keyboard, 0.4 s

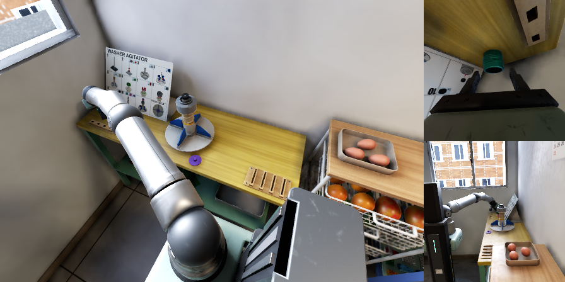R -597 658 788, -42 71 57, -81 0 -59, 68. Camera 711, 0 77 63, 100 0 0

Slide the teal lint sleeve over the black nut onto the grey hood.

> f14
